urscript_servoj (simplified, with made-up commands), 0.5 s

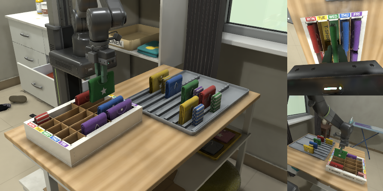R joints 25 43 78 0 59 62, 520 -286 187, 0 0 -100, 100 6 0, 15. Torso joints 471. Base. Camera 1324 -944 638, -59 66 -45, 74 67 1
servoj([0.4346, 0.7460, 1.3695, 0.0000, 1.0277, 1.0799])
rq_move(219)
set_torso([0.471])
set_base([0.000, 0.000, 0.0000])

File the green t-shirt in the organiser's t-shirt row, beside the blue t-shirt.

servoj([0.4342, 0.8808, 1.4139, 0.0001, 0.8481, 1.0803])
rq_move(231)
